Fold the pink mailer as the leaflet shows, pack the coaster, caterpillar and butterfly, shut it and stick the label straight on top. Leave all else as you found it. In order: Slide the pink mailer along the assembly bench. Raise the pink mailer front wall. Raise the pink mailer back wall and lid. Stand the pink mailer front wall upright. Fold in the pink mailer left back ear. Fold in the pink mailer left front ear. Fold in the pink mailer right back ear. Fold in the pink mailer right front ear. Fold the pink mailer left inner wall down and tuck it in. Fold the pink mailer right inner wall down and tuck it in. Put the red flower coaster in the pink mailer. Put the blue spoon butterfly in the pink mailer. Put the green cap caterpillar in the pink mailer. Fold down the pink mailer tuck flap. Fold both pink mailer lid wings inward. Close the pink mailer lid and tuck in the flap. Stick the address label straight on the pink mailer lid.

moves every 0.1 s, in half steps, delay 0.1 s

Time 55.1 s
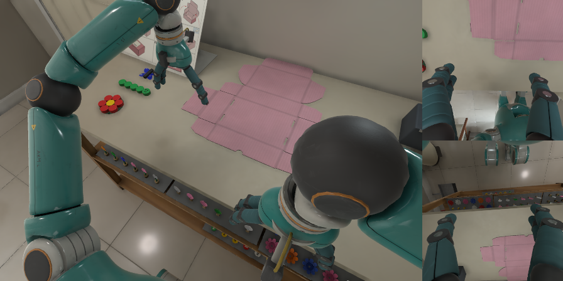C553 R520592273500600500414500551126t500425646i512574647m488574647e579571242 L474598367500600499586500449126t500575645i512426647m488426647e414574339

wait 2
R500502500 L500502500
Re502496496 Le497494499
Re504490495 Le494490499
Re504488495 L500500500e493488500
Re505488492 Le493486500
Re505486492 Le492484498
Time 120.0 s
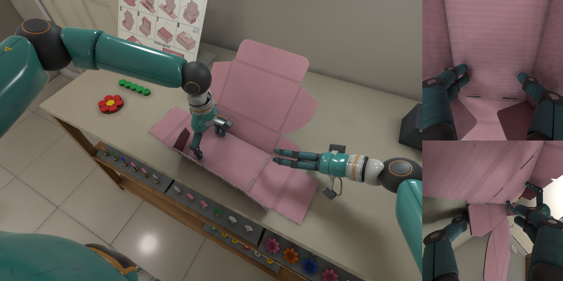C553 R545627332429547552431439461076t500454645i512547647m488547647e576594228 L492634348509599495442502419087t500554645i512449647m488450646e416555355

R487492480 Lm500497501
R477484470t500496500
R469478470 Lm500497502
R462478476
R457482484t500501500 Lm500497502
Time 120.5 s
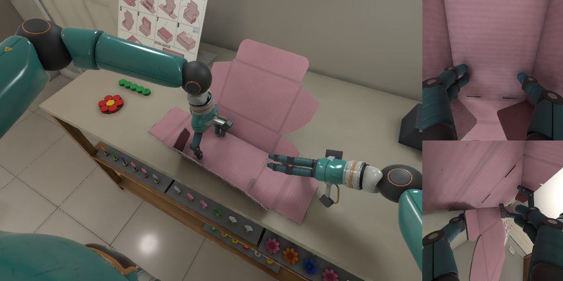C553 R540623326429547552431438462082t500448645i512547647m488547647e577592222 L492634348509600495442501419087t500553645i512449647m488449646e416555355

R454486493t500503500 Lt500498501m500496501
R451490504e502492503
R453494515t500504500e499496517
R455500523e497504525 Lt500497502m500495501
R461508529t500504500e494512532
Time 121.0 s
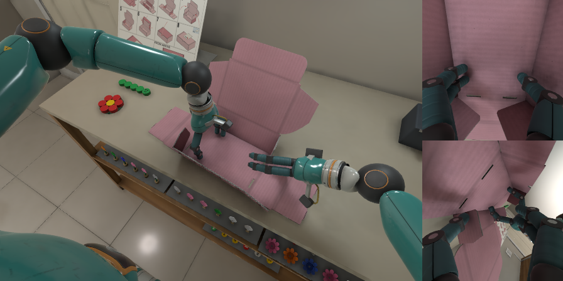C553 R525620327428547551432438462080t500450645i512547647m488547647e578590222 L492634348509600496442502419087t500553645i512449647m488450647e416555355

R467512534e492514536
R476514538 Lm500495500
R486516539 Lt500498501
R495516534
R498516527t500500501 Lt500498500m500494500
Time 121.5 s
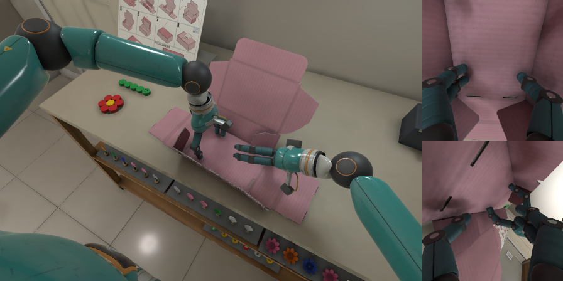C553 R519623335428547551432438462077t500453645i512547647m488547647e575594230 L492634348509600495442501419087t500553646i512449647m488449647e416555355

R505504504t500499501
R515482467
R532478438t500498500
R552492421497500502500e520470417
R555504426489506509500e515470422
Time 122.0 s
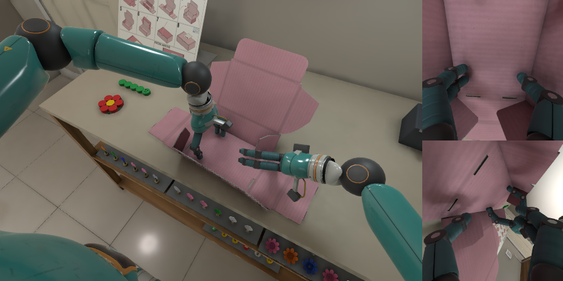C553 R524621327428547551432438462078t500452646i512548647m488547647e577592225 L492634348509600495442501419087t500553645i512449647m488449646e416555355

R542502443479514515500
R527500460469520522500
R519498470463524528500
R516498473460526530500 Lm500494500
R515496474458528531500
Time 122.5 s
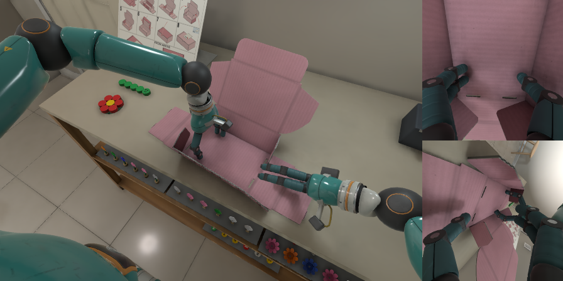C553 R533621313428547551441420491078t500452646i512548647m488547647e580584209 L492634348509600495442501419087t500553645i512449647m488449646e416555355

R509498469461526529500
R496502460467520523500e503460467
R478504445476514517500e501452460 Lm500493501
R458506427487508510500
R438510442495502503500
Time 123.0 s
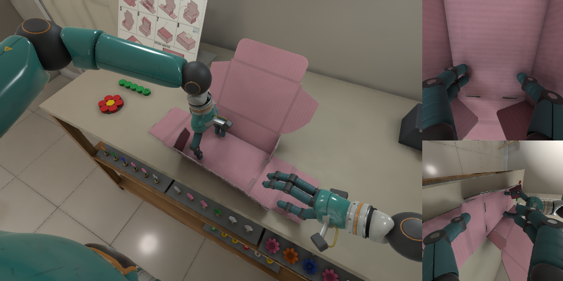C553 R529621298428547552461412526078t500451646i512548647m488547647e580571197 L492634348509600495442501419087t500553645i512449647m488449647e416555355

R425516485498500501500
R448510523
R494496536
R525490541 Lm500493500
R527492544
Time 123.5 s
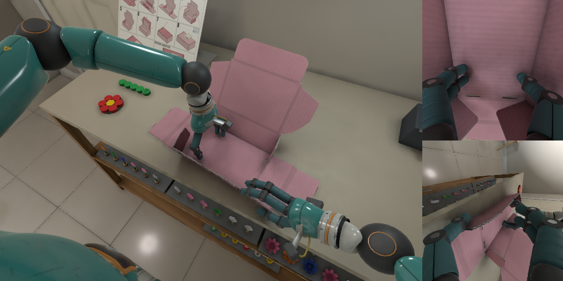C553 R521621301428547551462412527078t500451646i512548647m488547647e580575201 L492634348509600496442502419087t500552645i512449647m488449647e416555355

R517496551e504514540
R509498556
R497498556
R487500551
R476500545
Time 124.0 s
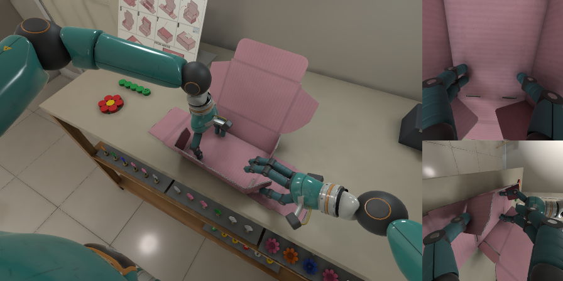C553 R522620313428547551462412527079t500451646i512548647m488547647e581579210 L492634348509600496442502419087t500552645i512449647m488449647e416555355

R469504541t500500499
R463508532 Lt500499502
R460510522
R459510514e499502524
R461510505 Lm500492499
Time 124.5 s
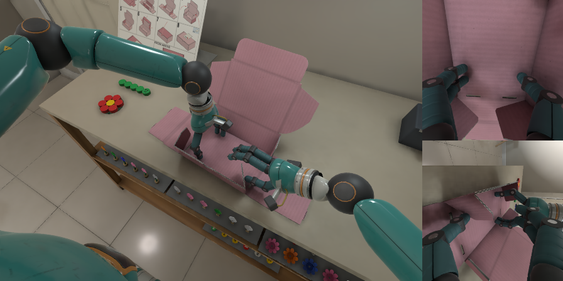C553 R511621321428547551461412527079t500451645i512548647m488547647e580583222 L492634348509600495441501419087t500553646i512449647m488449647e416555355

R468510498
R475510494t500501501
R501502497
R541490505 Lt500499500m500495500
R573484493498502501500 Lm500496500
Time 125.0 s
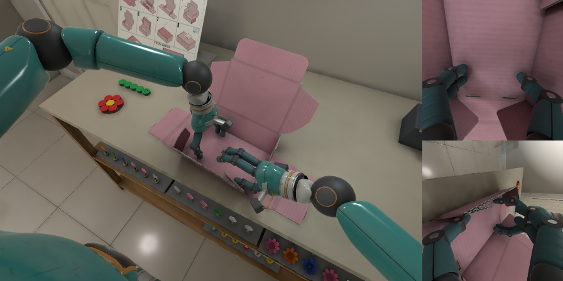C553 R507622321428547551461412527079t500451646i512548647m488547647e580583223 L492634348508599494441500419088t500552646i512449647m488446646e416555355

R587486463497502502500
R594484454489508509500e507466435 Lm500497501
R595482474476516517500e505462459
R592478497465522524500e504470483
R592478509461526529500e504474502 Lm500498501
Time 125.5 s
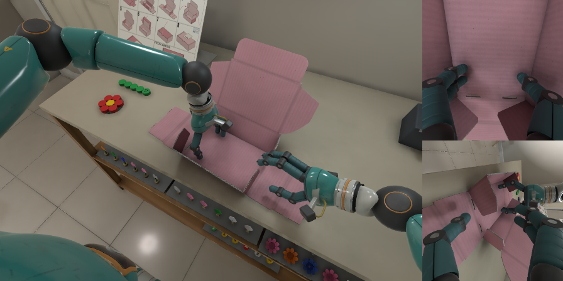C553 R531617313428547551472413541078t500452646i512548647m488547647e581576210 L492634348509600495441501419088t500553645i512449647m488446646e416555355

R572484510468522524500e503482505 Lm500498501
R535492507484510512500e501492506
Re500500500 Lm500499501
hold
hold
Lt500498502m500499501
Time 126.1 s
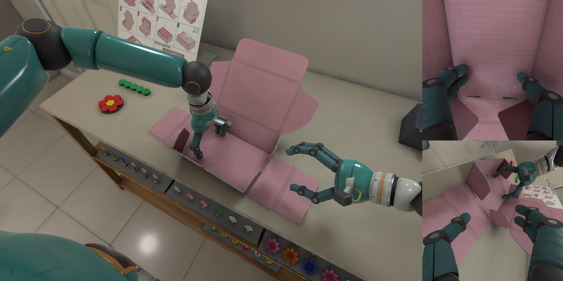C553 R543613314428546551490420559078t500452646i512548647m488547647e582573210 L492634348509599495441501419088t500553645i512449647m488447646e416555355

Lm500500501
R503504505
R503506505 Lt500497501
Lm500500501
hold
Lm500501501
Rt500499500m500501500
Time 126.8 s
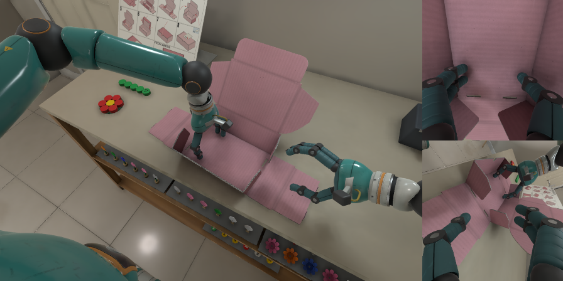C553 R543614315428546551490420559079t500452646i512548647m488547647e582573211 L492634348509599495441501419088t500553646i512449647m488447646e416555355

Rt500491500i500509500m500509500
Rt500473496i500527496m500528496
Rt500459488i500540490m500540490 Lt500496501m500502501
Rt500458482i500545482m500546482
Rt500470484i500532484
Rt500484489i500518489m500518489 Lm500503501
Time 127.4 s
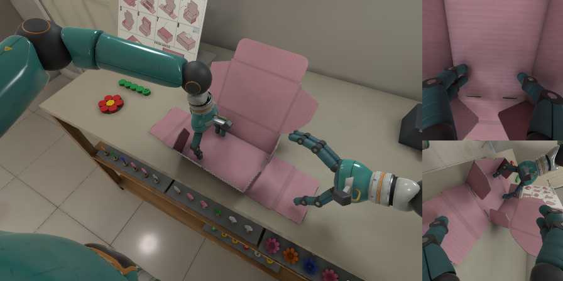C553 R543614315428546551490420559126t500409634i512591636m488591636e582573211 L492634348509599495441501419088t500553646i512449647m488447646e416555355

Rt500491493
hold
Rt500498497
R503508505489504505500 Lm500504501
R510522508468508513500 Lt500495501
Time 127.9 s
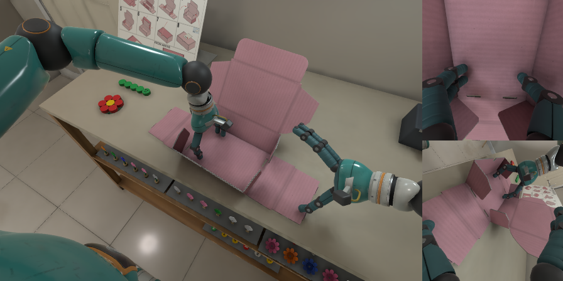C553 R543614315428547551490420559126t500398626i512601630m488602629e582573211 L492634348509599495441501419088t500553646i512449647m488447646e416555355

R515534512453510522500
R516540514447510525500
R514540515446510524500 Lm500505501
R516540514446512524500
R514538515448512523500e491514557
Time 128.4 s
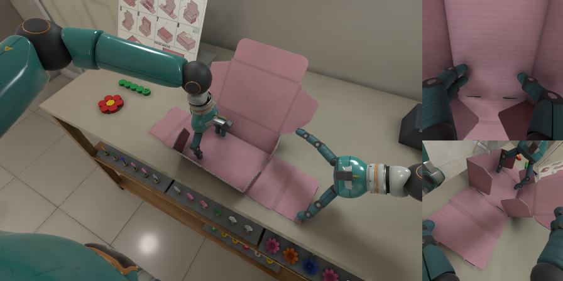C553 R546623317422551535510454588126t500399626i512601629m488602629e581577222 L492634348509599495441501419088t500553645i512449647m488447646e416555355

R511538514450510522500e487516560
R504536518456508520500e483520560 Lm500505501
R493532523464508518500 Lt500494501
R477524528476506510500 Lm500506501
R463518535487502506500
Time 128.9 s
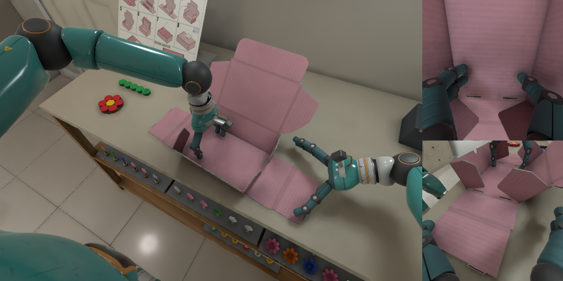C553 R545632322414547521523497597126t500399626i512601629m488602629e576583240 L492634348509599495441501419089t500554645i512449647m488447646e416555355

R453512534494502501500
R448508523498504501500
R450504503500508500500 Lm500507502
R456502482502512499500
R461498475502518499500e522482444
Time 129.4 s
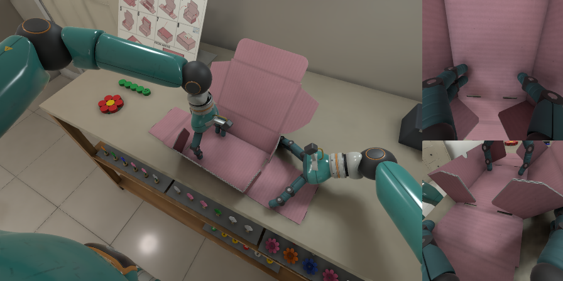C553 R533634326415547524527500596126t500399626i512601629m488602629e575586241 L492634348509599495441501419089t500554645i512449647m488447646e416555355

R462496484500526500500 Lt500493502
R460496496498534501500i500501499 Lt500493501
R460498508498540501500 Lm500507501
R468498513500536500500
Ri500501499 Lm500508501
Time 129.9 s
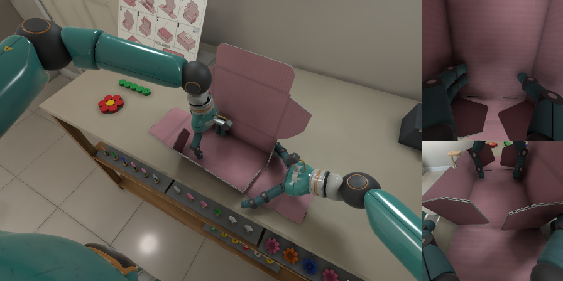C553 R523632324426547548554500584126t500399626i512602629m488602629e580581227 L492634348509600495441502419088t500554645i512449647m488448647e416555355

R494500506 Lt500492502
R498500504500498500500
hold
Lt500492501
R500502504t500507507i500501500m500491505
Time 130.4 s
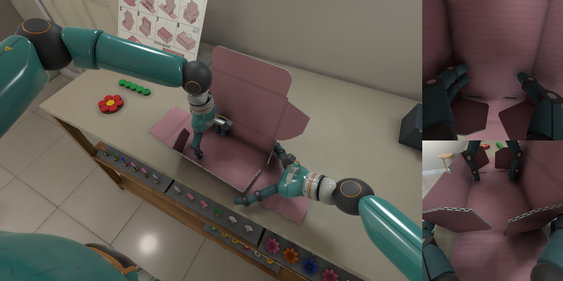C553 R522632325429547552559501581126t500399626i512602629m488602629e580580225 L492634348509600495441501419088t500554646i512449647m488448647e416555355

R501500506t500512510i500500501m500487508
R503498508t500512510i500499501 Lm500509501
R503496508t500499499i500495504m500503499 Lt500492501
R501496506t500497497i500494504m500503498
R503496508t500500499i500494504m500499500 Lt500491501
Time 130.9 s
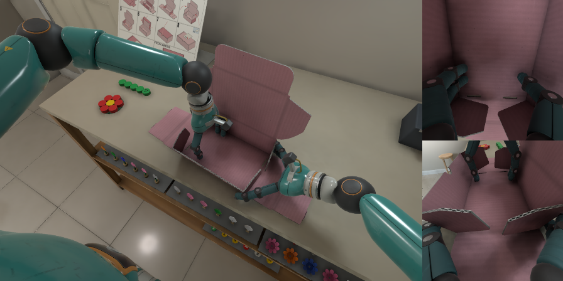C553 R522631325428547552559501581126t500406632i512602629m488596633e580580225 L492634348509600495441501419088t500554646i512449647m488448647e416555355

R503498508t500504503i500491506m500495503
R503498508m500496502
hold
Ri500497503m500498501 Lm500510501
R500500504t500504502i500496502m500497501
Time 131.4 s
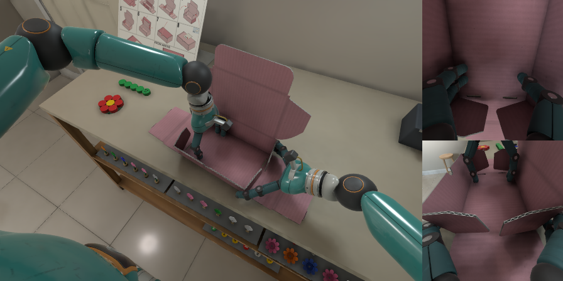C553 R523631326428547551558501581126t500408634i512597632m488591635e580580226 L492634348509600495441501419088t500553645i512449647m488447647e416555355

hold
Rt500503502i500495503 Lt500491501
Ri500497502m500499501
Rm500499501 Lm500511501
R500500504
R503498508m500498501
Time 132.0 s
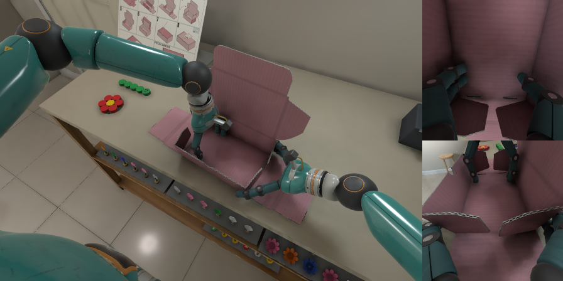C553 R523631326428547551558501581126t500410635i512595633m488589637e580580226 L492634348509600495441501419088t500554645i512449647m488448647e416555355

R504498510m500497501
Rt500502502i500497502m500499500 Lt500490501
Rt500503502
Rt500504502i500497502 Lm500512501
Rt500504502i500496502m500499501
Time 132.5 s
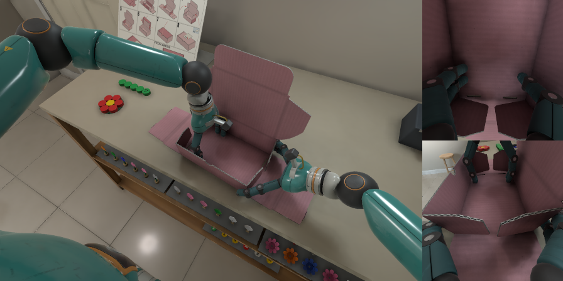C553 R523630327428547551558500582126t500410636i512594634m488587637e580580226 L492634348509600495441501419088t500553645i512449647m488448647e416555355

hold
Rt500503502i500496502m500498501
Rt500504502i500497502m500498501
Rt500505503i500497502m500497501
Rt500505503m500497502
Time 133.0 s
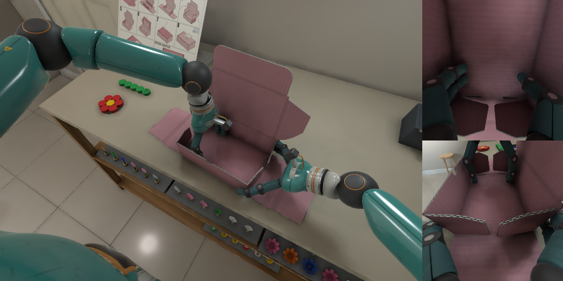C553 R523630327428547551558500581126t500413637i512592635m488586638e580580226 L492634348509600495441501419088t500554645i512449647m488448647e416555355

Rt500505503i500496502m500496502 Lm500513501
Rt500505503i500496503m500495503
Rt500505503i500495503m500493504
R500500504t500506503m500492504
R500498504t500507504i500495503m500492504
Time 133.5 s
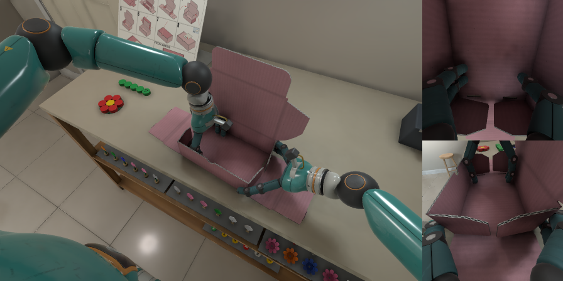C553 R523630327428547551558500581126t500415638i512588637m488583640e580579226 L492634348509600495441501419088t500554645i512449647m488448647e416555355

Rt500508504m500491504 Lt500489502
Rt500509505i500497502m500490505
Rt500510505i500497502m500488505 Lt500489501m500514500
Rt500510505i500496502m500487506
Rt500512505i500495502m500485506
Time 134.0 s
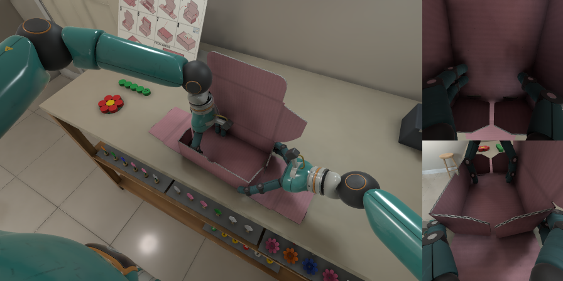C553 R524630326428547551558500582126t500417640i512585639m488581641e580579226 L492634348509600495441501419088t500554646i512449647m488449646e416555355

Rt500513506i500495503m500484507
Rt500514506m500483506 Lt500488501m500512501
Rt500514506i500496502m500481507
R499504506t500516506i500495502m500480507 L495510496t500487498i500508499m500513497
R501508502t500517507i500494503m500479508 L495468496t500485493i500511494m500514492
R503510501t500518507m500478508 L496428500502502496500t500490492i500512492m500513487
Rt500519508m500477508 L493404504502506496500t500496493i500513485m500506489e477444498
Rt500520508i500495503m500475508 L485420509503516498500t500496492i500505493
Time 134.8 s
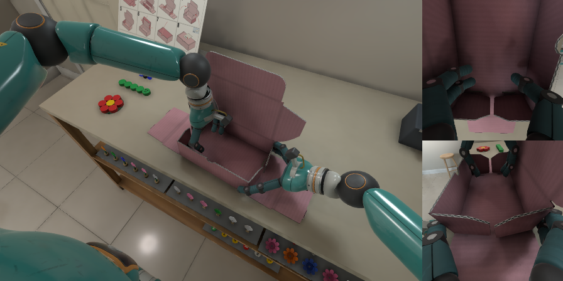C553 R523630327428547551558500582126t500417640i512583640m488580642e580579226 L492626348509599495441501419061t500540641i512460642m488464639e414551355

L474442516502528499500t500497495i500504494m500502496
L463464523503540501500i500502496
R502510499i500495502m500473508 L455478530504550500500t500499498m500501498
L450490533504556500500t500498497i500501498
L447492535504558500500t500497497
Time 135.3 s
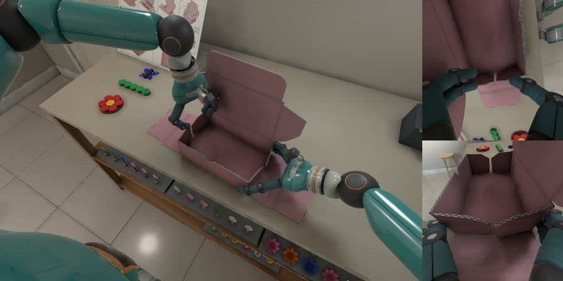C553 R524630327428547551558500582126t500418640i512583640m488580642e580579226 L482611354509599495417505445050t500535633i512468631m488469631e402544355

L446496534504558500500t500495500i500504499m500504499
Rt500519507i500497501m500471508 L447502533504558500500t500500501i500499500m500499500e457500498
L450510533504560500500t500500499i500499500m500499500e456502497
L450520533504560500500e463508497
L450532533504558500500i500499500
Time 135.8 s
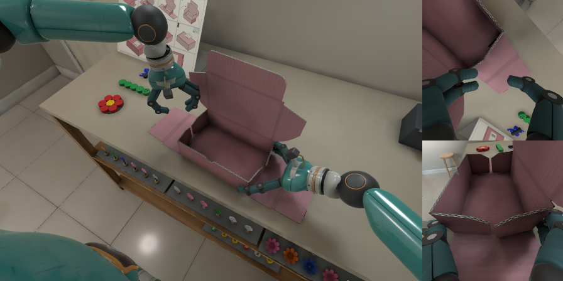C553 R524630327428547551558500582126t500418640i512583639m488580642e580579226 L469611362508600495401507492047t500533632i512469630m488469630e391545355

Ri500498501m500470508 L452542532504558500500
L453552531504558500500
L456558532504558500500
L463564528504548500500
L477574516503530501500
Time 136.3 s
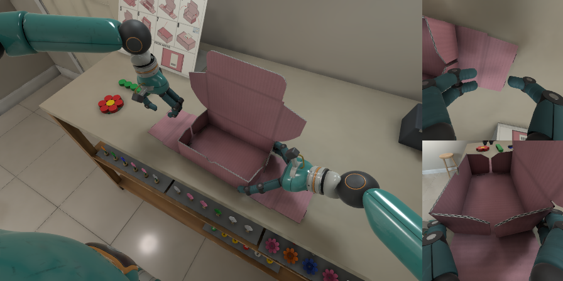C553 R524630327428547551558500582126t500418640i512583639m488580642e580579226 L456623370506600495411508545048t500533630i512468630m488468630e382551354

L488562507503516501500
Ri500499501m500469509 L497532502e503504501
Le503496501
hold
hold
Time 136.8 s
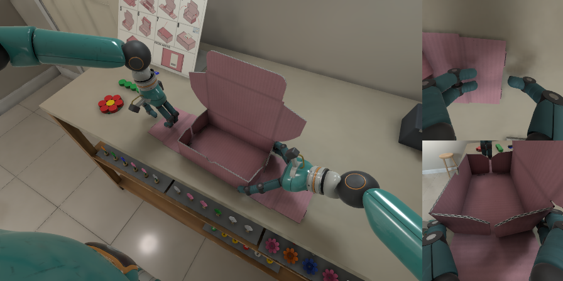C553 R524630327428547551558500582126t500418640i512584639m488580642e580579226 L453634373506600496419507558048t500533630i512468630m488468630e381555354

hold
hold
L501498502
Ri500499500
hold
hold
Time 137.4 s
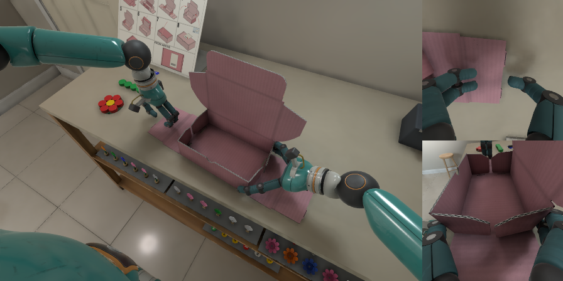C553 R524630327428547551558500582126t500418640i512584639m488580642e580579226 L452634373505600496419507558048t500533630i512468630m488468630e381555354

L500512500
L498522501
L497528499
L498526501500498500500
L498516501
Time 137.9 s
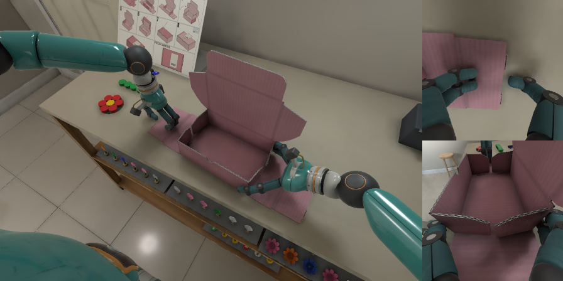C553 R524630327428547551558500582126t500418640i512584639m488580642e580579226 L452638373505600496419507558048t500533629i512468630m488468630e381557355

hold
hold
L505506497m500500501
L512502493i500500501
L518502487
L518502487t500500501i500500501
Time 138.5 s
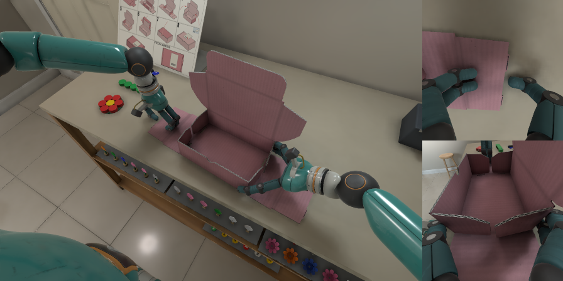C553 R523630327428547551558500582126t500418640i512584639m488580642e580579226 L453638372505600496418506557048t500533629i512468630m488469630e382557355

L519502488
L520502487
Rt500517507i500499501 L517494489
L511486491t500494500
L510478494498502497500t500491499
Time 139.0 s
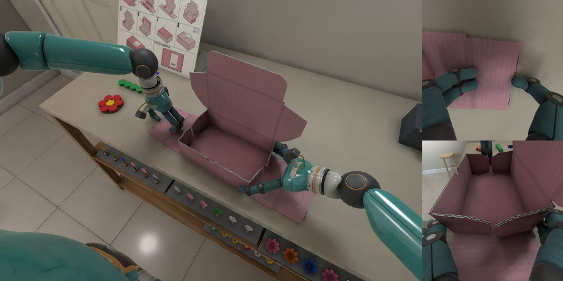C553 R524630327428547551558500582126t500418640i512584639m488580642e580579226 L456637370505600497418506557054t500539631i512468631m488468631e384557355

L512470493497502495500t500490498
L515464491496500493500t500488497
L520462487495500491500t500487496e499480498
L524464483492502491500t500487496
L528470480492502491500t500486496
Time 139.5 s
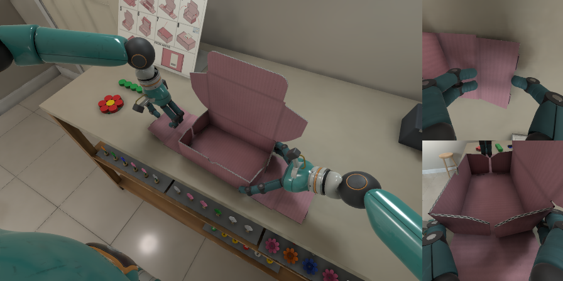C553 R524630327428547551558500581126t500417640i512584639m488580642e581579226 L458630369508600494418510557054t500539632i512468631m488468631e383554355

L528476480494502490500t500486496
L523482484494502490500t500486497
L491492505493500493500t500488500
L458500531495500496500
L445514541t500502502
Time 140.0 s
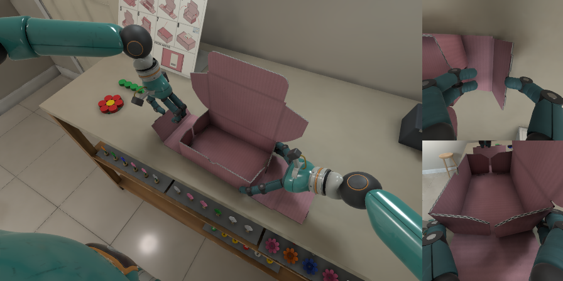C553 R524630326428547551558500581126t500417640i512584639m488580642e580579226 L461623366515598489419518556040t500526628i512468631m488468631e381552354

L453532534498500497500t500508501
L479554515t500509501
L502562499t500506500e504522502
L509542495t500503500e512512504
hold
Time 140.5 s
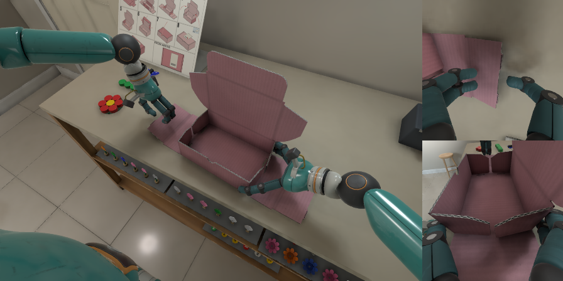C553 R524630327428547551558500581126t500417640i512584639m488580642e580579226 L453634372517598488420521556047t500532630i512468631m488468631e376557353

L500502500
hold
L502500499
L515502491
L530502479
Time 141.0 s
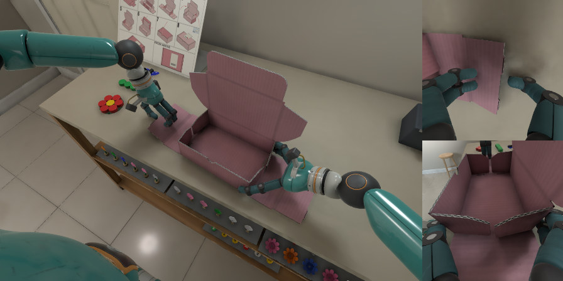C553 R524630327428547551558500581126t500417640i512584639m488580642e580579226 L453635372517598488420520556047t500533630i512468631m488468631e376557353

L528494480
L521480485499500498500
L519464488
L522452486498500497500
Rt500517506i500498501 L530444479493500493500
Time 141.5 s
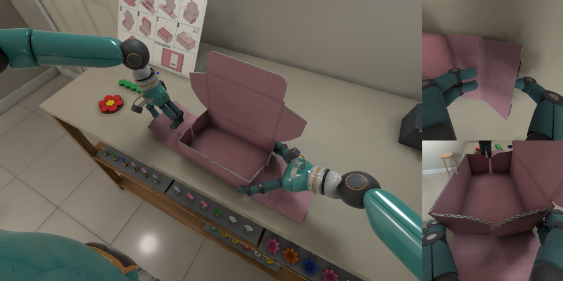C553 R524630327428547551558500581126t500417640i512584639m488580642e580579226 L460629367517598488420521556048t500533630i512468631m488468631e380555354

L535440476490500487500
L543442471489500486500e504482500
L549446465489500483500e513484502
L556454461491500485500t500498499e521488504
L560462460491500489500t500497499
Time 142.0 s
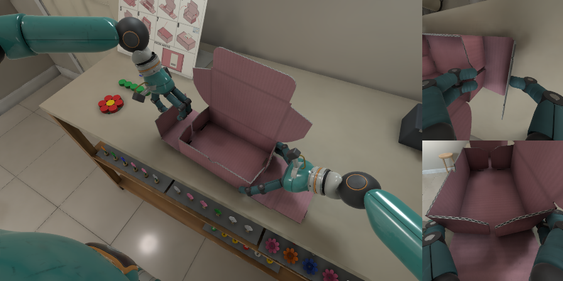C553 R524630327428547552558499581126t500416639i512585639m488580642e580579226 L469615360528594480423534554050t500535630i512468631m488468631e381552354

L561476458493502493500
Rt500514507i500484507m500473508 L557488460t500499500
L553500465501500502500
L547512469507498507500
Rt500516507i500489505m500475507 L535522476510500513500t500501500
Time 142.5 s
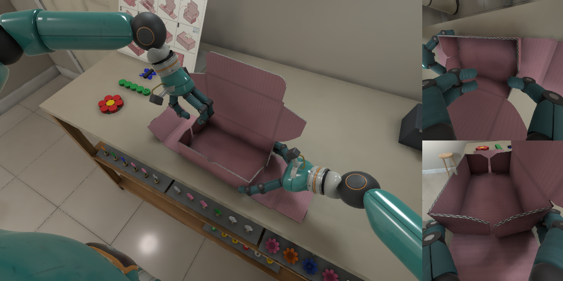C553 R524630327428547552558499581126t500415639i512580641m488578643e580579226 L485609349533591476425540552047t500532629i512468631m488468631e392551356

L522522486511500514500
Rt500511505i500495502m500485505 L496504505502500503500
Rt500507503i500500501m500494502 L469484522493500485500e442498498
Rt500514507i500494503m500488504 L445480536491502466500e391506492
Rt500519508i500488505m500483505 L434486541491504451500
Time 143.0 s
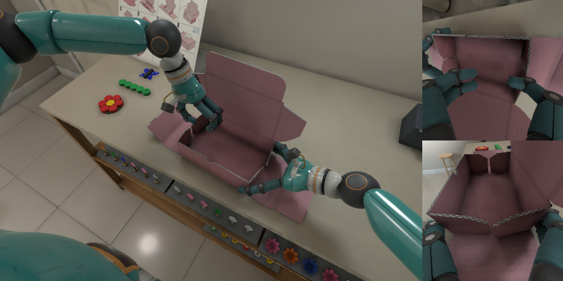C553 R524630327428547552558499581126t500415638i512580641m488579643e580579226 L487611348530593480424536554048t500533629i512468631m488468631e395551356

Ri500484506m500481506 L421500547490506445500
Rt500518508i500484507m500480507 L413508554490506445500
L406512561493508450500
Ri500485506 L410514560495508458500e425524462
L443510537497506476500
